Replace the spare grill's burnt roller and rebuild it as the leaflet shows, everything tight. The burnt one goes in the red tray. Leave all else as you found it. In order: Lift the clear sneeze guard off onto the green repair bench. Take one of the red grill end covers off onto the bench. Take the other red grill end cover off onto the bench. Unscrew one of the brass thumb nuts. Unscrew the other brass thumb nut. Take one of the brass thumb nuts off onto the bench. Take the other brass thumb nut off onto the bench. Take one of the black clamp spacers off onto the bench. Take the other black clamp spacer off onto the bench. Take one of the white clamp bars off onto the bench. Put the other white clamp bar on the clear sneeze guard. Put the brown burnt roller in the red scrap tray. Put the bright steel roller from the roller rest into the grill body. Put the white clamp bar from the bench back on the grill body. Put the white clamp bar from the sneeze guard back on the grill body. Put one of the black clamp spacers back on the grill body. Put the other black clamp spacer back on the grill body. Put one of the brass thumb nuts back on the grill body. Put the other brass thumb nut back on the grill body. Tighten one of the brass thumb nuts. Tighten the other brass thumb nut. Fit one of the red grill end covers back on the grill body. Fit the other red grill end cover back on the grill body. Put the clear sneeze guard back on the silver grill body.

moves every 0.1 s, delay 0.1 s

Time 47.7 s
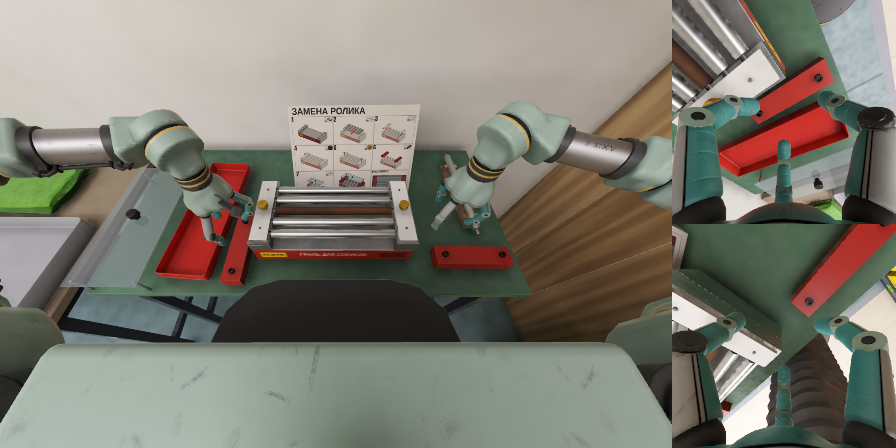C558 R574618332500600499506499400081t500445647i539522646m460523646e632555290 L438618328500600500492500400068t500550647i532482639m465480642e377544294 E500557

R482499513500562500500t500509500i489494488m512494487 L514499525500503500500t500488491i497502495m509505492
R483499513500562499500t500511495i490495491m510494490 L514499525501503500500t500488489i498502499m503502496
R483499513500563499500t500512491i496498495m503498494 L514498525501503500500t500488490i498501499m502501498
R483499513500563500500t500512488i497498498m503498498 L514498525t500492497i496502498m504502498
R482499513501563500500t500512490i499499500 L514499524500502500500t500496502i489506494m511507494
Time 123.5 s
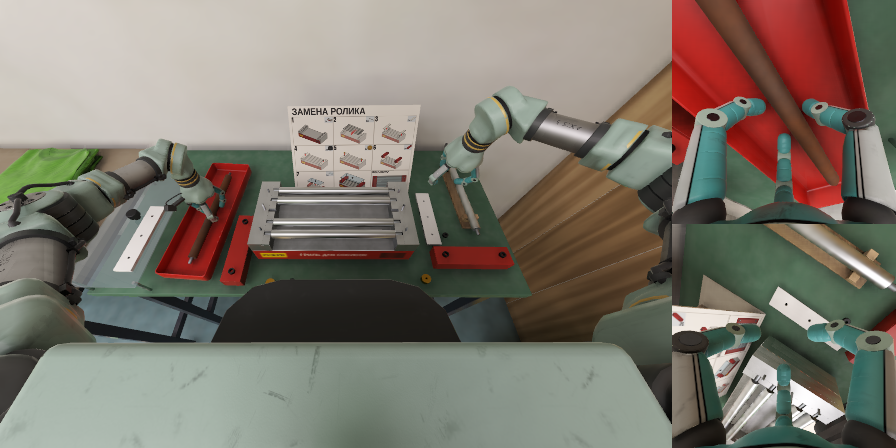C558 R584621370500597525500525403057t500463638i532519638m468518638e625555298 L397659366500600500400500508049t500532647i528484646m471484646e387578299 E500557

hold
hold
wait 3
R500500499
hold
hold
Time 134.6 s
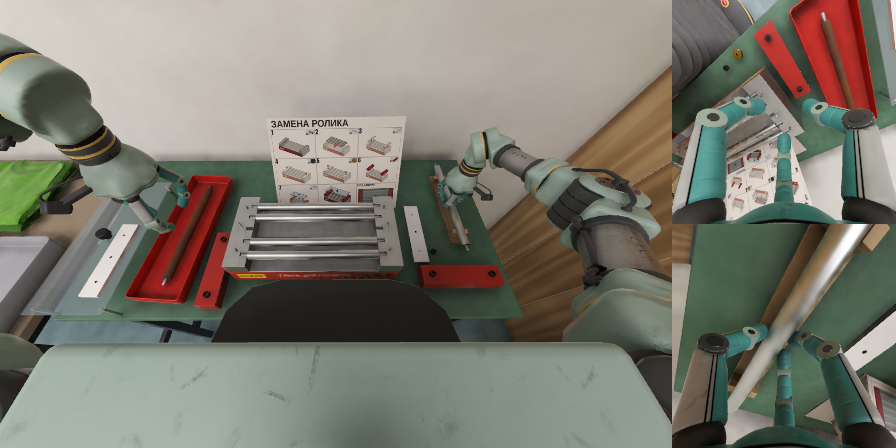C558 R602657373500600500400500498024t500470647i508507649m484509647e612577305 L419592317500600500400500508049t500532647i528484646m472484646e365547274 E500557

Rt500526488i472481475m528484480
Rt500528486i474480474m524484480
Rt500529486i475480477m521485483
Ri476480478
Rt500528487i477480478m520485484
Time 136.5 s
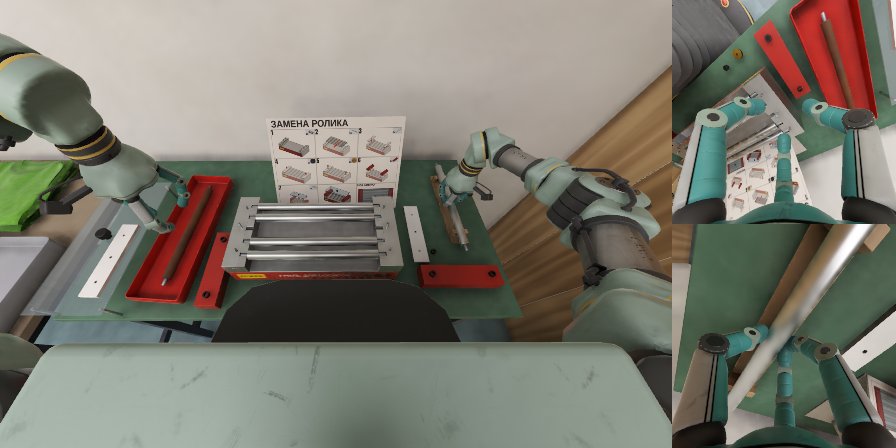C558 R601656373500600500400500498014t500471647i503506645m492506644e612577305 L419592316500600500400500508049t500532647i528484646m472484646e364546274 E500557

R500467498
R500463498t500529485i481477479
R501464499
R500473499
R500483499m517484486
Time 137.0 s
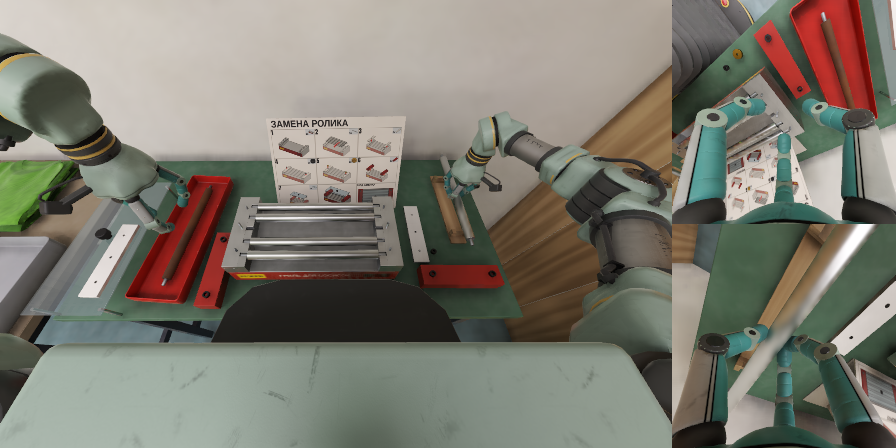C558 R601645373500600501400500498014t500471647i502505645m492505644e615571304 L419592316500600500400500508049t500532647i528484646m472484646e364547274 E500557

hold
Rt500530485i482476480
hold
hold
Ri483476480m516485487
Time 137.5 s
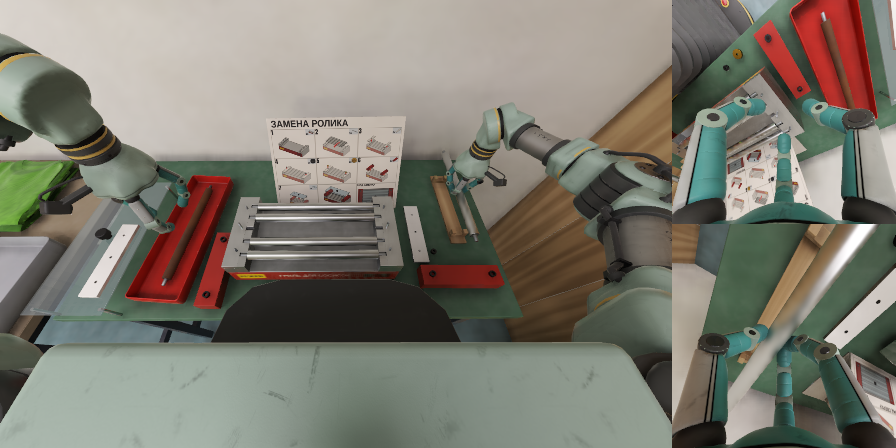C558 R602641373500600500400500498014t500471647i502505645m491505644e616569304 L419592316500600500400500508049t500532647i528484646m472484646e364546274 E500557

hold
R500499498
hold
hold
hold
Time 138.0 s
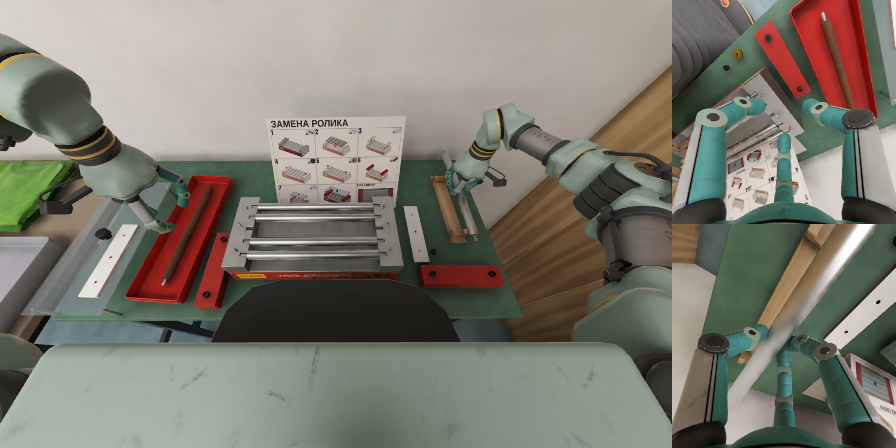C558 R602641373500600500400500498014t500471647i502505645m491505644e616569304 L419592316500600500400500508049t500532647i528484646m472484646e364546274 E500557

R500483499t500530484i484475481m515485488
R500466499
R500445499
R499432498
R498424498t500531484i485475481m514485488
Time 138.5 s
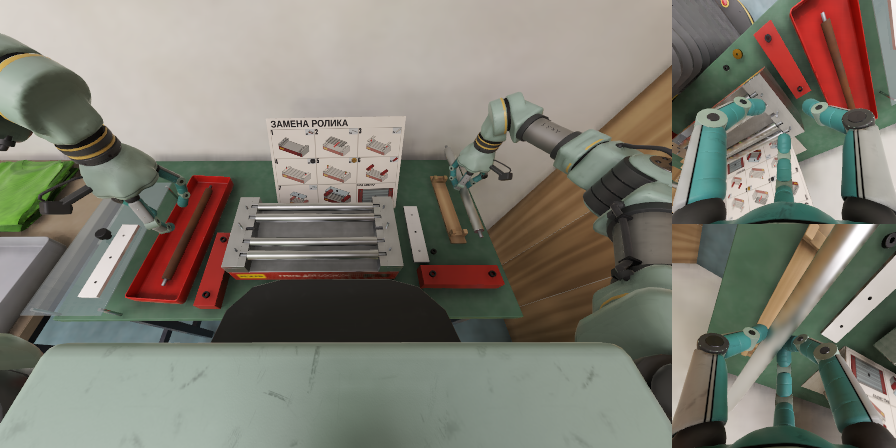C558 R601633373500600500400500498014t500471647i503505645m491505644e618564304 L419592316500600500400500508049t500532647i528484646m472484646e364546274 E500557

R494422497500498500500
R483426494500492500500
R469433491500486500500m513485489
R452449487499478500500
R439466483499472500500
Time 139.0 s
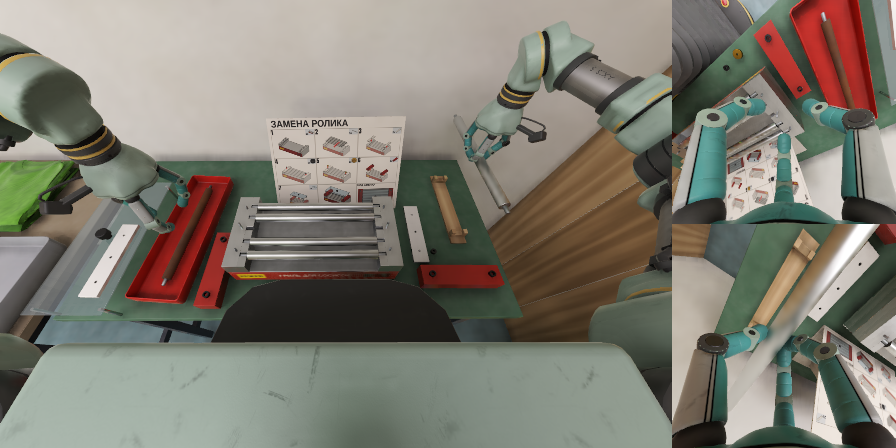C558 R597603372500600501400500491014t500471647i503505645m491505644e619547304 L419592316500600500400499508049t500532647i528484646m472484646e364547274 E500557

R430481480499467500500
R426490479500465500500
R425494479500465500500
R425496479500465500500
R425496479500465501500i486475482m512484490
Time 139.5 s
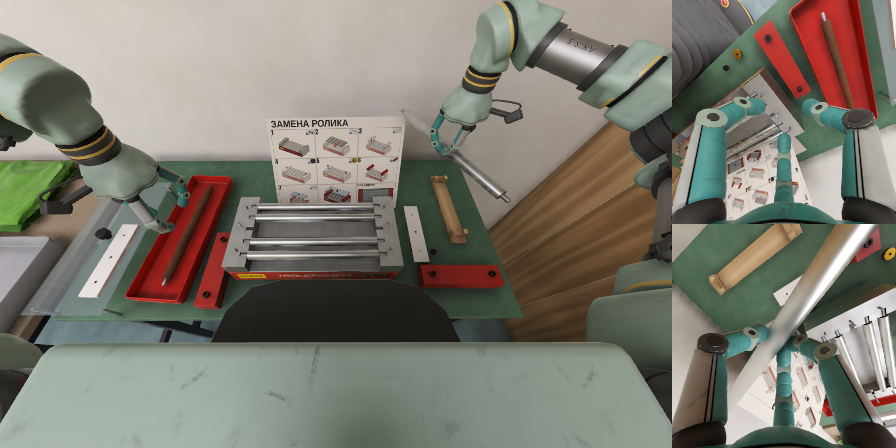C558 R569594365500600500415501448014t500471647i503505645m491505644e613541309 L419592317500600500400500508049t500532647i528484646m472484646e365547274 E500557

R425496479499465501500
R426496479500465501500
R426496479500465500500
R426496479500465500500
R426496479500466500500
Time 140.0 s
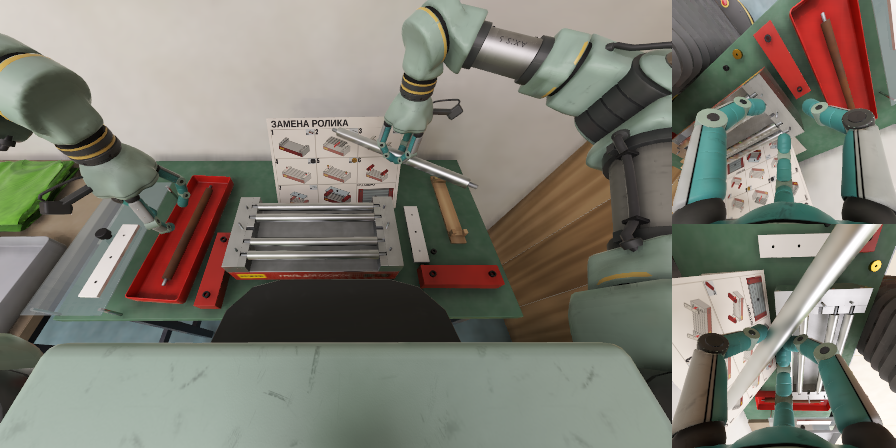C558 R537593357500600500451500413014t500471647i503505645m491505644e597539318 L419592316500600500400500508049t500532647i528484646m472484646e365546274 E500557

R430496480500467501500
R436496482500470501500
R450497485500476501500
R464497489500483501500
R481498493500490501500
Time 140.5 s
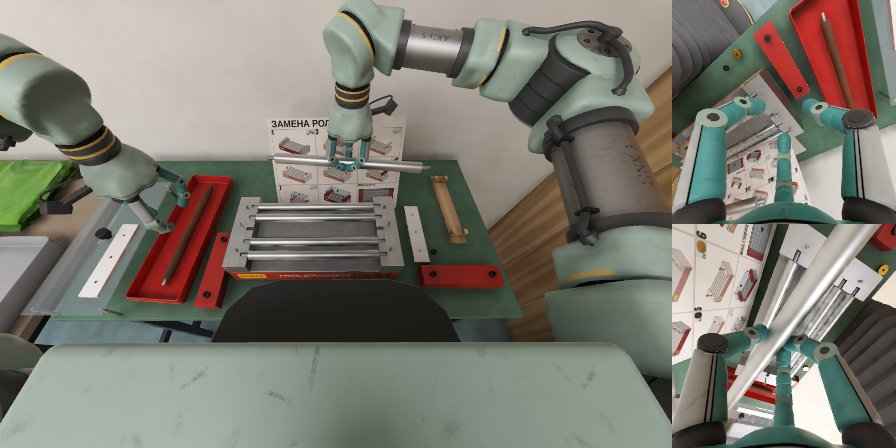C558 R509593349500600499495499400014t500471647i503505645m491505644e575536325 L419592316500600500400500508049t500532647i528484646m472484646e365546274 E500557

R492498496t500532483i486476483m511483489
hold
hold
hold
hold
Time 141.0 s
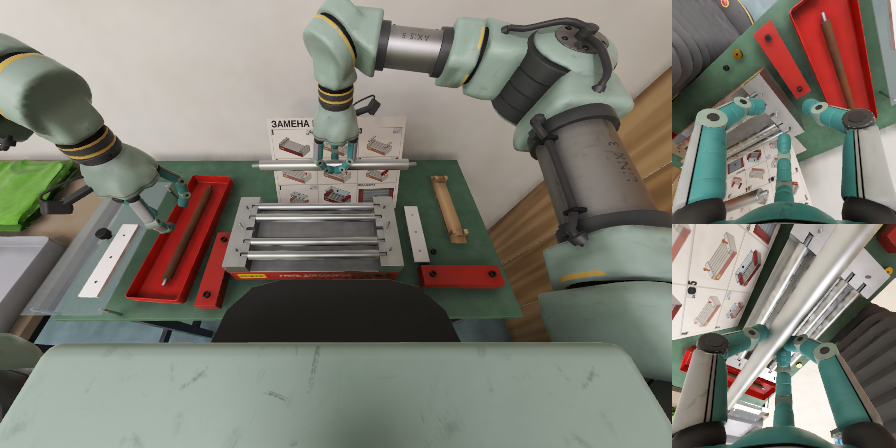C558 R503593348500600499504499400014t500471646i502505645m491505644e571536326 L419592316500600500400500508049t500532647i528484646m472484646e365546274 E500557

hold
hold
R502498498
R503498499
Rm510483490
hold
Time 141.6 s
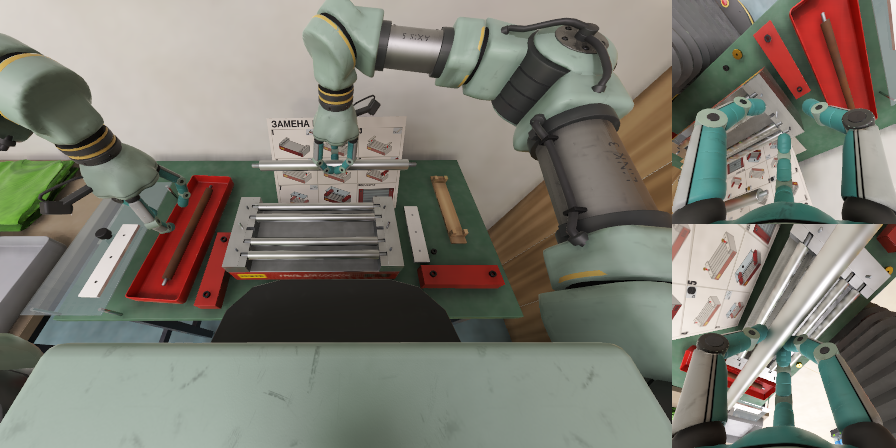C558 R504593348500600499504499400014t500471646i502505645m491505644e571536326 L419592316500600500400500508049t500532647i528484646m472484646e365546274 E500557

hold
B499501500
B493507500
Ri487476484m510482490 B482517501
B471526501
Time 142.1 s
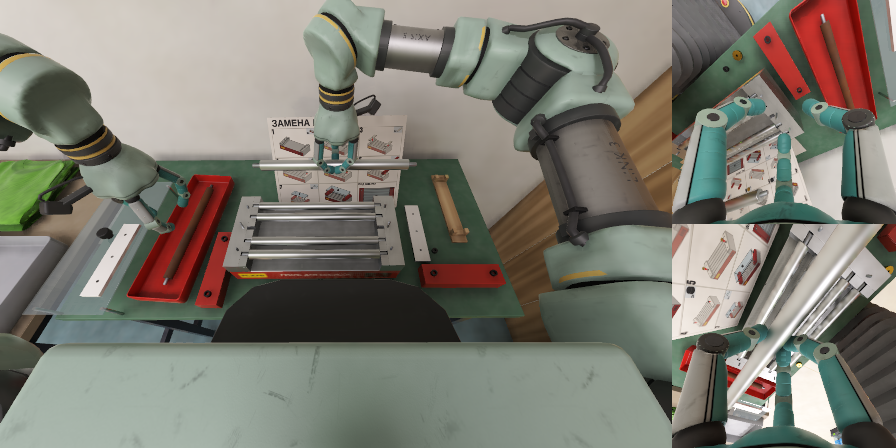C558 R503593348499600499504499400014t500471647i502505645m491505644e570536325 L419592316499600500400499508049t500532647i528484646m472484646e364546273 E500557

B466531501
B467531501
B475524501
R504501505500500500500 B487512500
hold
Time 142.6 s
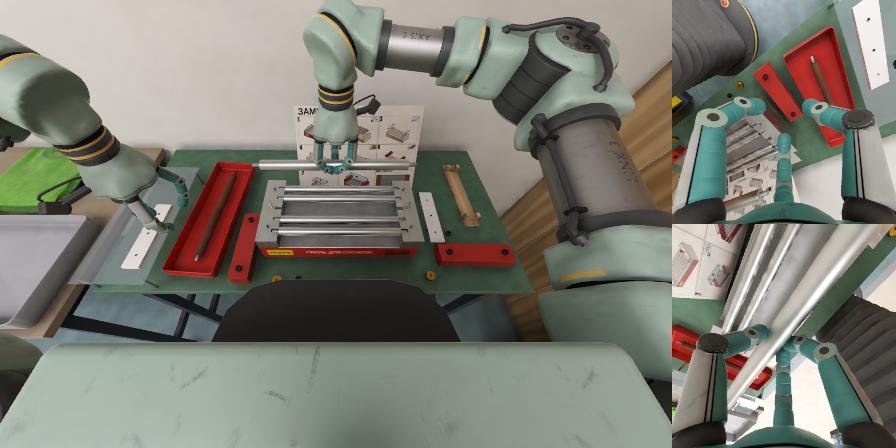C557 R504592349500600500504500400014t500471647i502505645m491504644e575536330 L420592318501600502400500508049t500532647i528484646m472484646e369547278 E500557

hold
hold
hold
hold
hold
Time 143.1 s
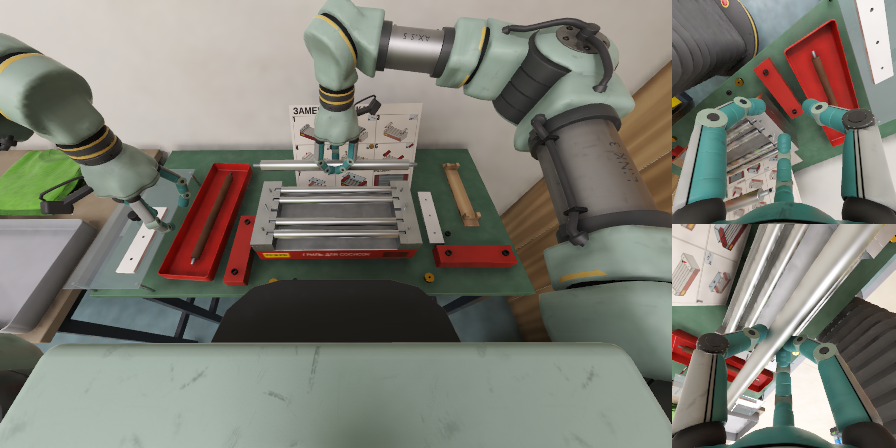C558 R503593348499600499504499400014t500471647i502505645m491504644e569536325 L419592316499600500400499508049t500532647i528484646m472484646e364546272 E500557

hold
hold
hold
hold
hold
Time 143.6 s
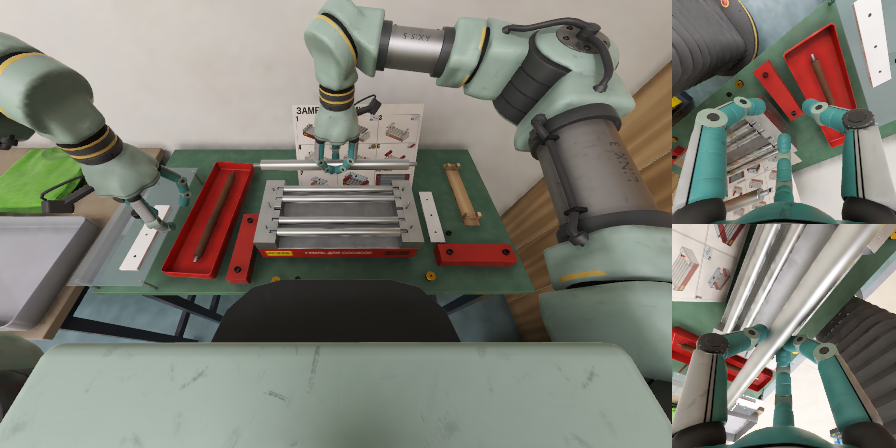C558 R504593348500600500504500400014t500471647i502505645m491504644e571536326 L419592317500600500400500508049t500532647i528484646m472484646e365546274 E500557

hold
R501513497
R503531499
R506553501
R506565502
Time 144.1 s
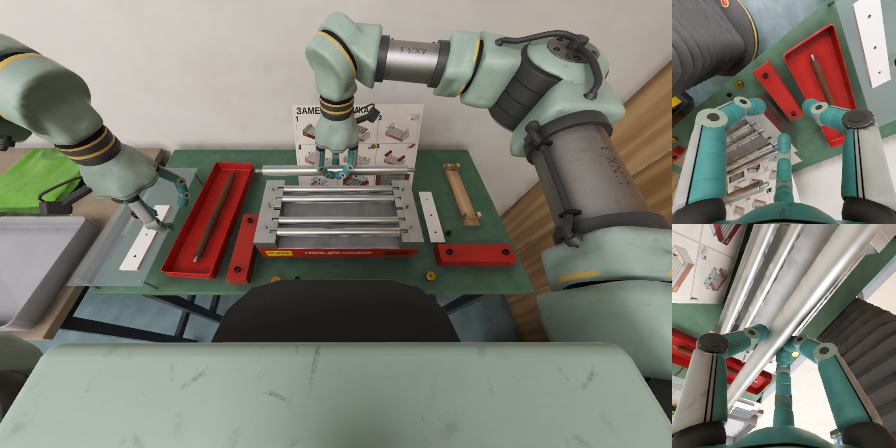C558 R504599349500600500504500400014t500471647i502505645m491504644e572539327 L419592317500600501400500508049t500532647i528484646m472484646e365546274 E500557

R506570500
R505567499
R504553498
R503538498
R502520499
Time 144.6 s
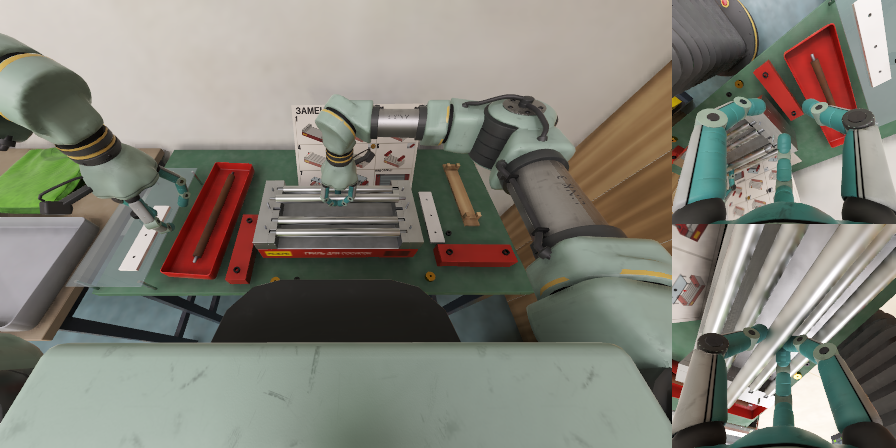C558 R506626349500600499504499400014t500471647i502505645m491504644e572557327 L419592316500600500400500508049t500532647i528484646m472484646e365546274 E500557

R502509499501500500500
hold
hold
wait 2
R501499498i488477485m511482489
R500502498
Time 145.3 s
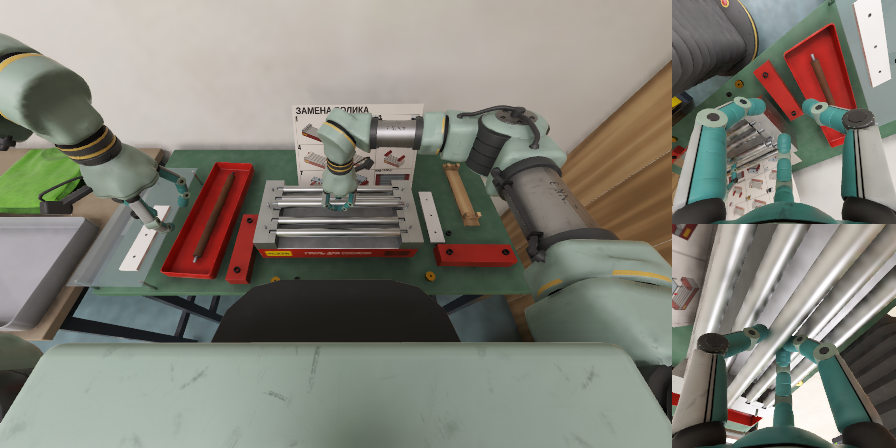C558 R506630349500600500504500400014t500471647i502505645m491504644e572561326 L419592316500600500400500508049t500532647i528484646m472484646e365546274 E500557

R500504498500501501500
R501505499
R501504499
R501504499
R501504498
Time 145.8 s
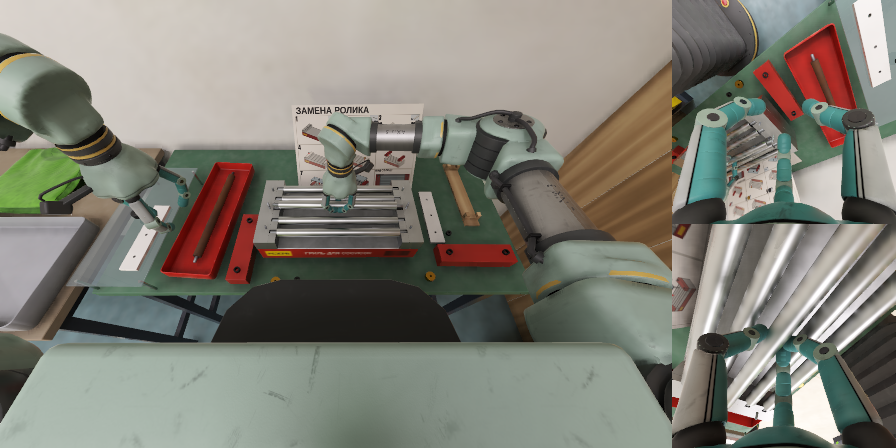C558 R506633349499600500503500400014t500471647i502505645m491504644e572562326 L419592316500600500400500508049t500532647i528484646m472484646e365546274 E500557

R501505498
R501505499
R501498499
hold
hold
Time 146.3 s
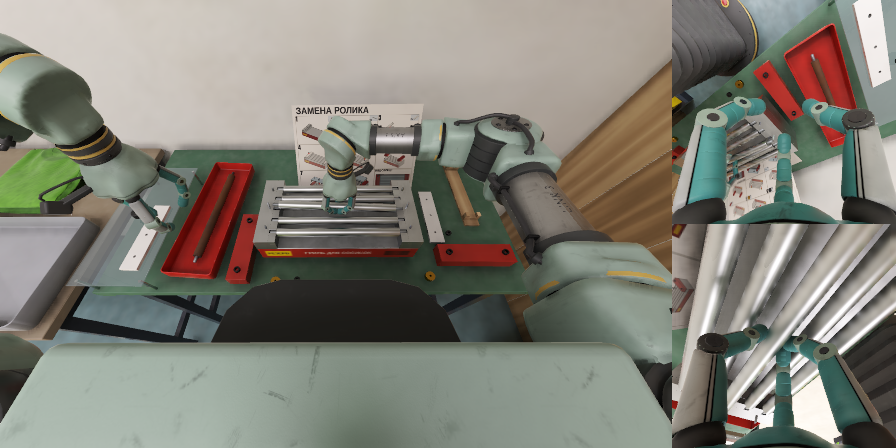C558 R506634349499600500503500400014t500471646i502505645m491504644e572564326 L419592317500600501400500508049t500532647i528484646m472484646e365546274 E500557

hold
hold
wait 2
R500498498
R500498497500499500500
R501499497
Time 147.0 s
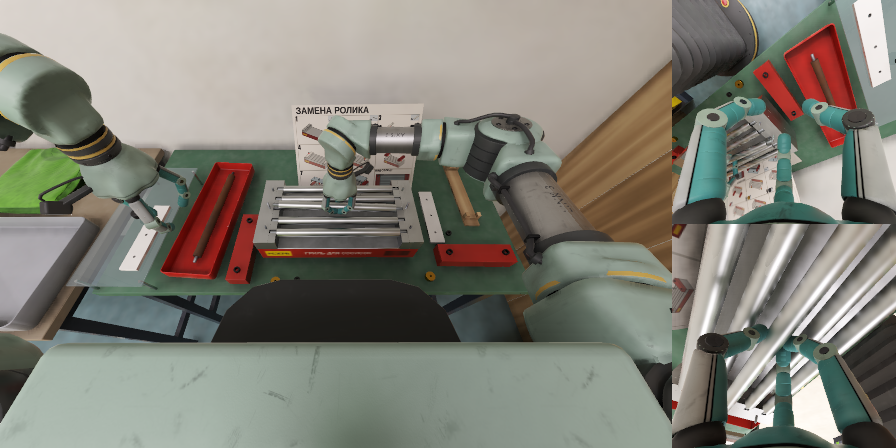C558 R506634349499600500503500400014t500471646i502505645m491504644e572563326 L419592316500600500400500508049t500532647i528484646m472484646e365546274 E500557

R502499497
R503499499
R503499500
R502499501
R501499502
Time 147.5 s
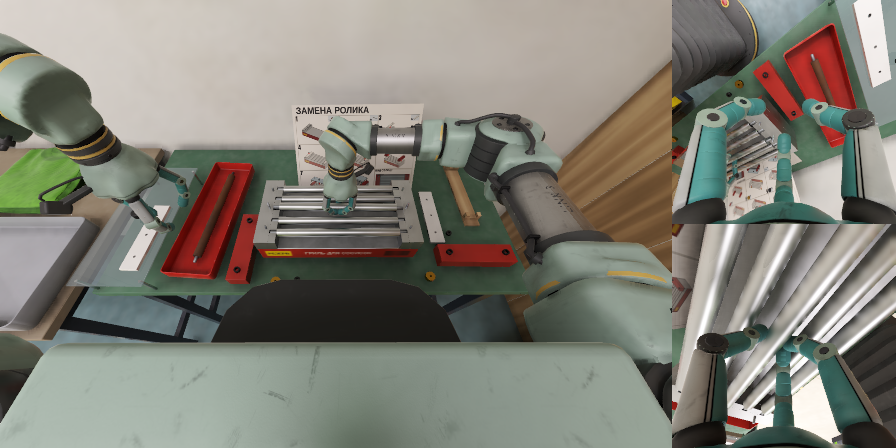C558 R506634348499600500504500400014t500471646i502505645m491504644e573564326 L419592316500600500400500508049t500532647i528484646m472484646e365546274 E500557

R499499501
R498499500
R498499498
R499499497501500500500
R499500496
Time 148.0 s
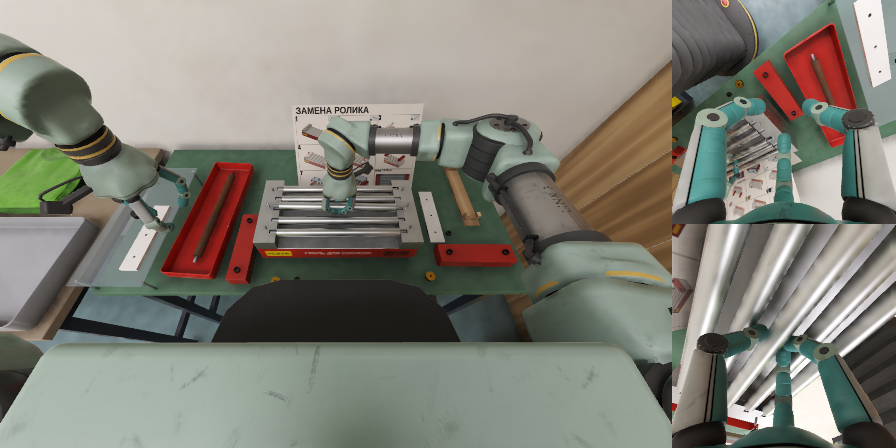C558 R506635349499600500504500400014t500471646i502505645m491504644e572564326 L419592316500600500400500508049t500532647i528484646m472484646e365546274 E500557

R500500496
hold
R501500498
hold
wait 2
R501501498
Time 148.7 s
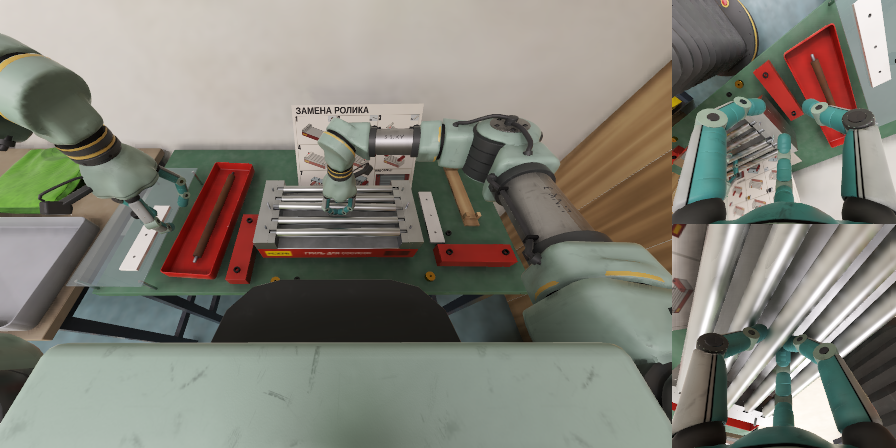C558 R506635349499600501504501400014t500471646i502505645m491504644e572564326 L419592316500600500400500508049t500532647i528484646m472484646e365547274 E500557

R501503498
R501505498499500500500
R501507497
R500504497
R501498498500500500500
hold
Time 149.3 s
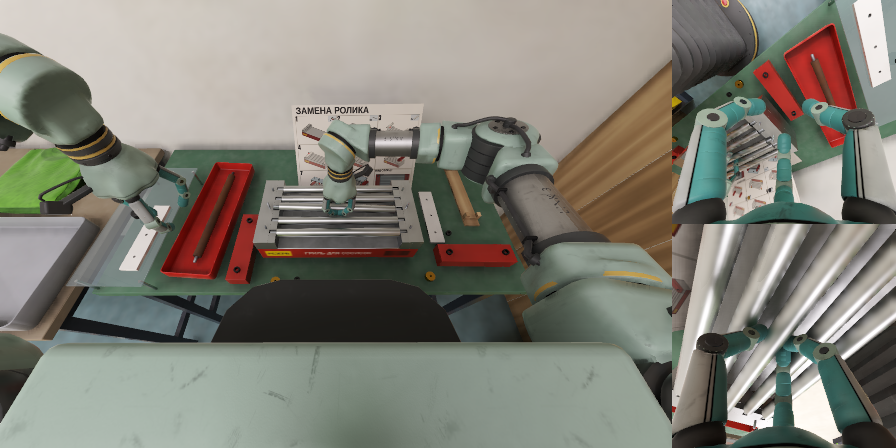C558 R506636349499600500504500400014t500471646i502505645m491504644e572565326 L419592317500600500400500508049t500532647i528484646m472484646e365547274 E500557

hold
hold
hold
hold
Rt500521491i490488491m507489494
Rt500504499i499497499m501498499
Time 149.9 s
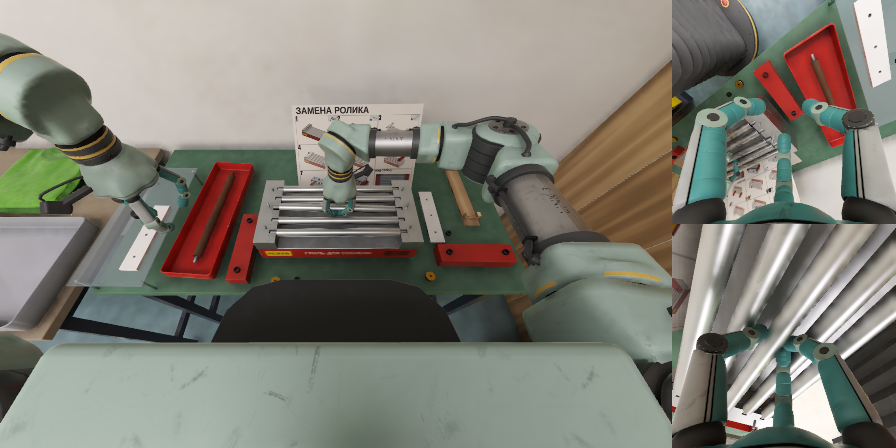C558 R506636349499600500504500400014t500471646i502505646m491504644e572565326 L419592316500600500400500508049t500532647i528484646m472484646e365546274 E500557

Rt500499500i501500500m499500500
Rt500498500i502501500m498501500
hold
R501499499
hold
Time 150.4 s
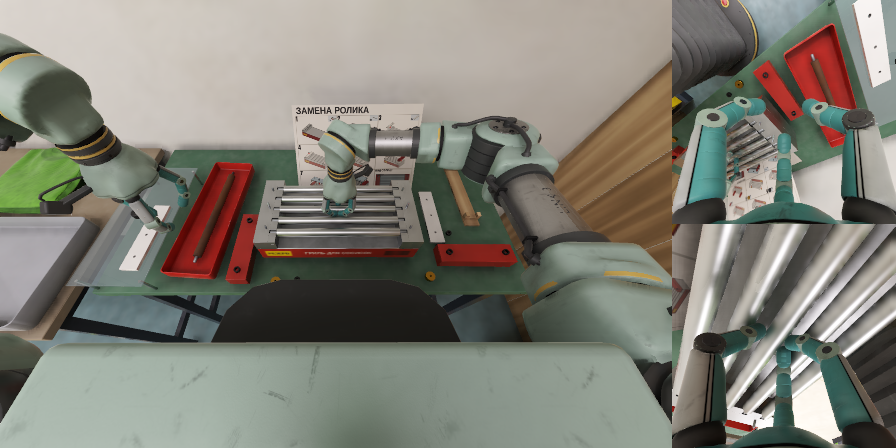C558 R506636349499600500504500400019t500468647i505507646m489506644e572565326 L419592317500600500400500508049t500532647i528484646m472484646e365546274 E500557

Rt500501500i500499500
hold
Rt500501500i500498499
Rt500501500
hold
R501498499
R501490499t500501500
R501479499
R501468499
R501461499t500502500i507503501m494503501
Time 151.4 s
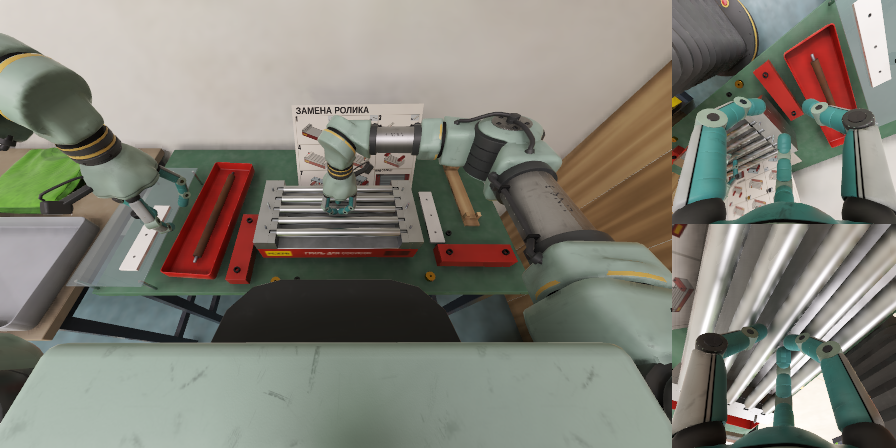C558 R506633349500600500504500400017t500470647i505505645m489506644e572563326 L419592317500600500400500508049t500532647i528484646m472484646e365546274 E500557

R501464498t500504500i514507501m493504501
R501471498t500505500m493504502
R501482498t500506500i509504501m496503501
R501490499i505501501
hold
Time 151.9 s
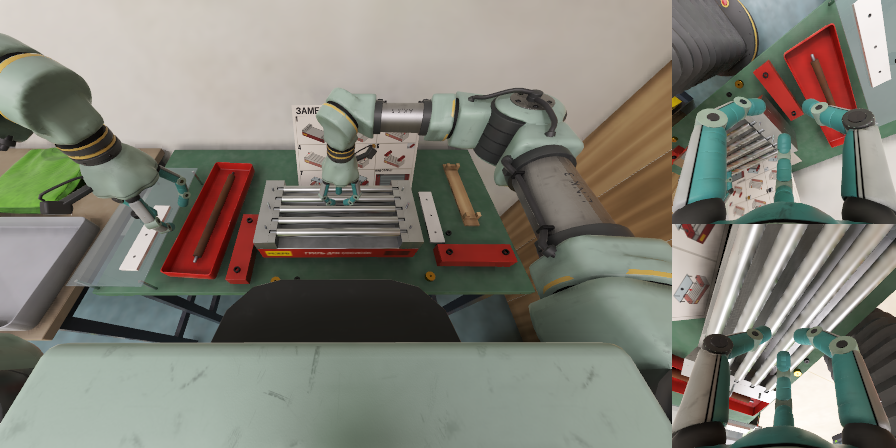C558 R506621349499600500504500400028t500476647i518511646m481510646e573555327 L419592317500600500400500508049t500532647i528484646m472484646e365546274 E500557

hold
Rm499501500
hold
Lt500502501i501499501m499499501
Lt500511503i509494503m491494503
Lt500525504i524486504m476486504
Lt500539501i536479501m465480501
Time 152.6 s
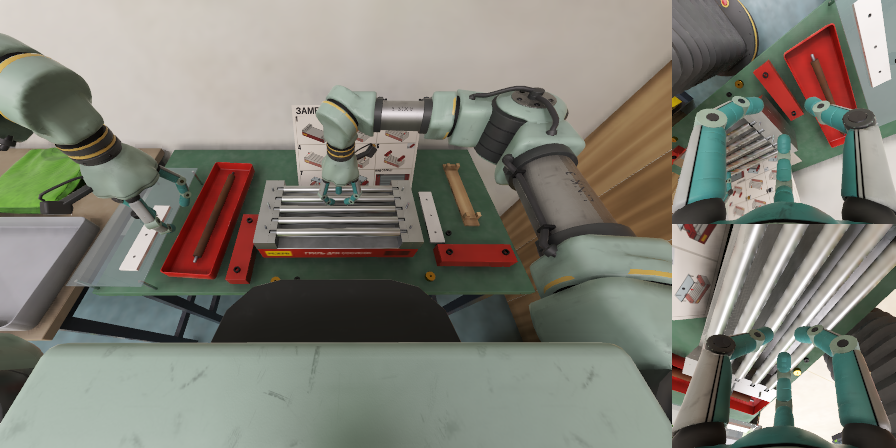C558 R506620349499600500504500400029t500477647i519511647m480511646e573554327 L419592317500600500400500508061t500539649i533481648m467481649e365546274 E500557

Lt500536498i534481498m467481497
Li521488496
Lt500512497
Lt500505498
hold
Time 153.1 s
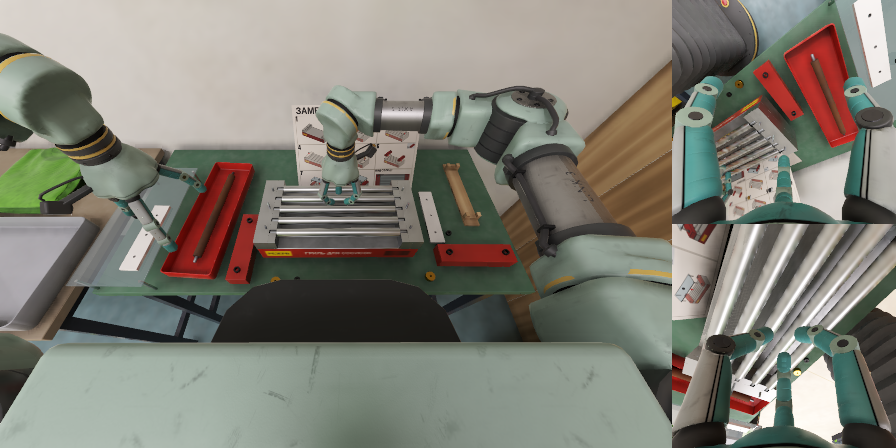C558 R506620349499600500504500400029t500477647i519511647m480512646e573554327 L419592317500600500400500508142t500581647i570460647m430460647e365546274 E500557

Rt500499500
Rt500491503i508505503m493504503
Rt500472506i524514505m476514506
Rt500455503i540523502m460523503
Rt500455498i543525497m457525497
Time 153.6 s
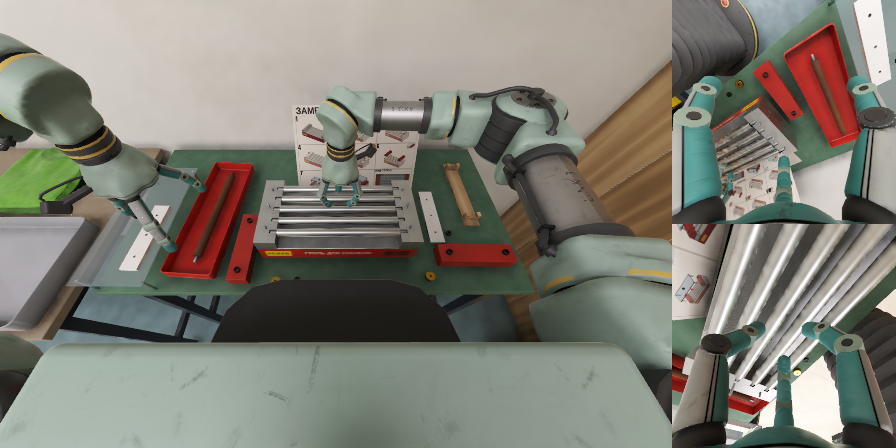C558 R506620349499600500504500400062t500459652i533519651m466519651e573554327 L419592317500600500400500508142t500582646i571459647m430459647e365546274 E500557

Rt500466494
Rm484509495
hold
Ri502501499
R503498499t500506500i497498499m503498500 L500499499500501500500t500495500i497502500m503502500
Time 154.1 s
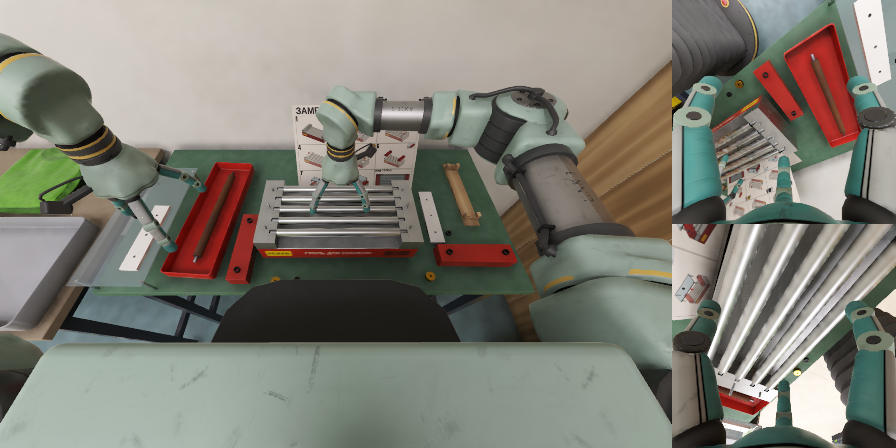C558 R506620349499600500504500400142t500417647i570540647m429541647e573554327 L419592317500600500400500508142t500582646i571459647m430459647e365546274 E500557

R512495502501500500500t500514500i490494500m511494500 L493502502502506500500t500487500i490506500m510506500
R525493506503500500500i490494500 L484507506503513500500t500488500
R545493511505501500500t500510500i490495500m509495500 L472512512505522501500t500490500i491505499m509505499
R562496516508501500500t500506500i491495500m509495500 L463516516507530502500t500494500i491505499m509505499
R572497519509501500500t500505500i491495500m510494500 L456519519508535503500t500495500i491505500m509505500
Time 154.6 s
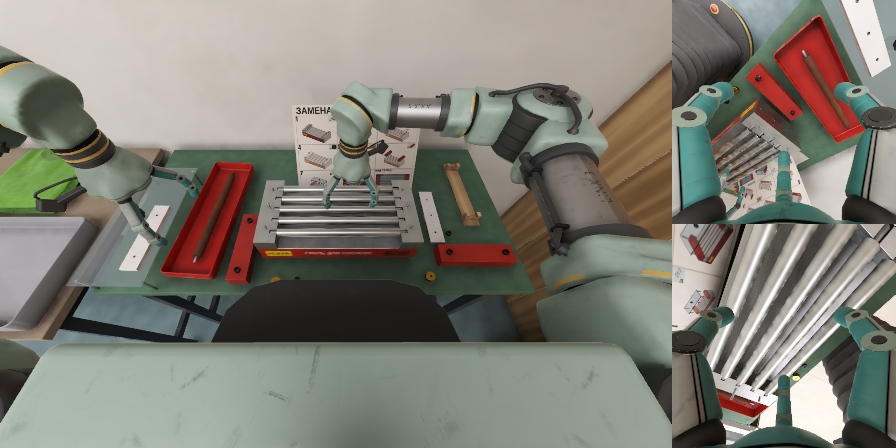C558 R515619351500600504504504400119t500433647i558534647m441534647e580553326 L413595320500600504403499525119t500568647i559466647m442466647e364547270 E500557

R576498520509501500500t500505500i491494500m510494500 L453521520509537503500t500495500i490506500m510506500
R576499520509502500500t500506500i491494500m510494500 L452521520509538504500t500494500i489506500m511506500
R576499520509502500500t500507500i491494500m510494500 L451521521509538505500t500493500i490506500m510506500
R576499520509502499500t500508500i490495500m510494500 L451521521509538507500t500492500i490506500m510506500
R577499520510501499500t500508499i490495496m510494495 L451521521510538508500t500492500i490506495m510506495
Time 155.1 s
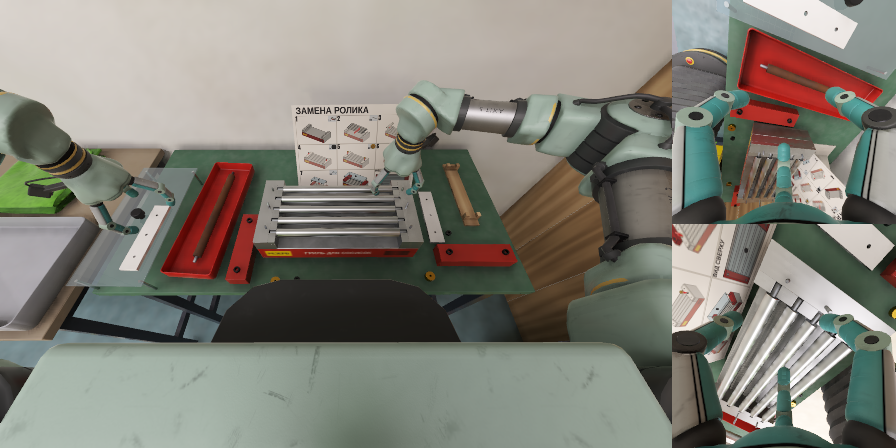C558 R546619361500599517501517401090t500442647i544525647m457525647e604551315 L393605329501599516430489570090t500558647i544475647m456475647e360550258 E500557

R577500520510501500500t500508500i490494492m510494491 L452522520510538508500t500492500i490506492m510506492
R576503519510501500500t500508500i495497496m505497495 L452523520510537509500t500491500i495503496m505503496
R572515519509501500500t500511496i496497495m503498496 L455526519509535509500t500490497i496502495m503502495
R564529517508501500500t500512492i498499497m501499498 L458531518509532510500t500488492
R547549512506501500500t500507497i495498497m504498497 L465537515507526509500t500494497i497502498m503502498
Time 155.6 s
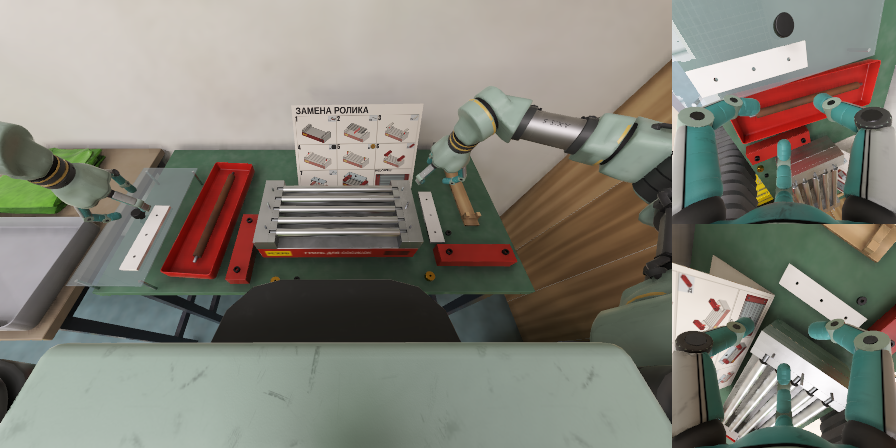C558 R577621370500595530500530405063t500457645i533519640m468518640e623553301 L373615339502596528477473594063t500544645i532482639m468481639e358552253 E500557

R530562507t500508501i488493494m512494494 L474541511506520507500t500492501i490506496m510506496
R514568502t500502498i500500499m500501500 L483540507504513505500t500498498i501500500m500499500
R506566500t500505497i496498498m504498499 L491537503t500495497i497502499m503502499
R501553499t500498496i506504502m494503502 L496529501502503502500t500490493i492504496m508505496
R500539498t500499497 L499521499501501501500t500501497i503498501m497498501
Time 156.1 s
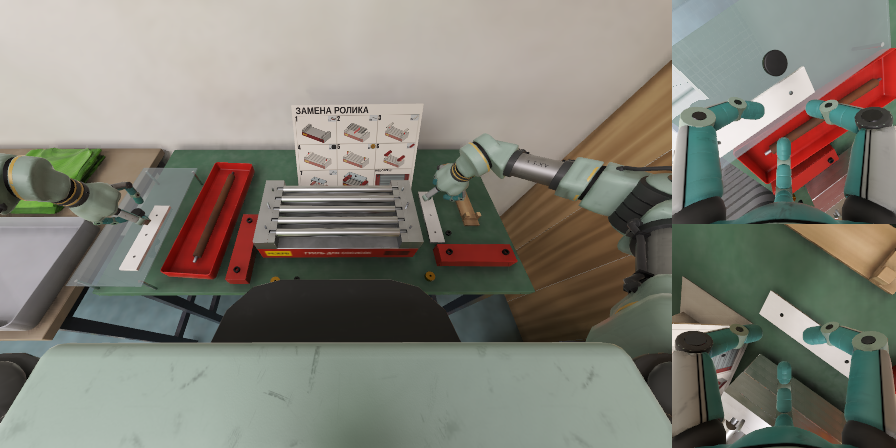C558 R587647372500594533499533406048t500466640i527516636m473516637e625567296 L363632343501594534502466594050t500535640i528484637m472484637e359555255 E500557

R501521498t500498498 L500511499
L501504499m492495503
L501500499
hold
Lt500499499
hold
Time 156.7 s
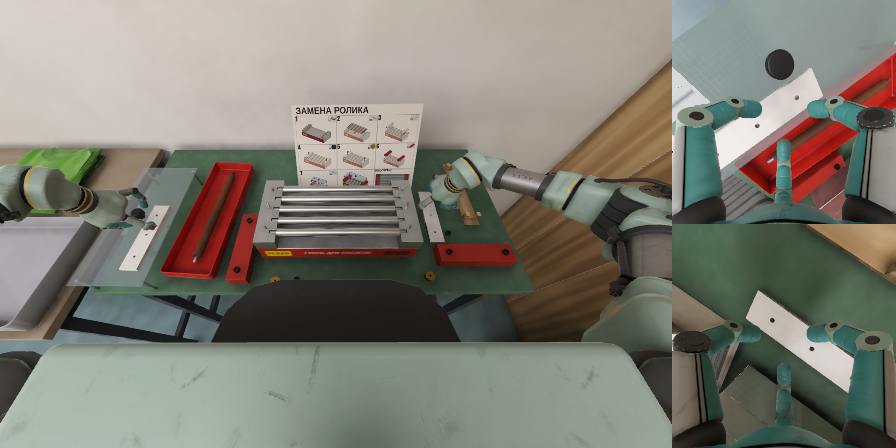C558 R587655372501594534499534406056t500464637i531518638m469518637e623573297 L363636343501594534503466594056t500536638i531482638m469482638e359557256 E500557

Lt500501500
Lt500501501
R501503499 L501502499
R501511500501501500500 L502510500
R501518500 L502517501
R501520500 L502519501
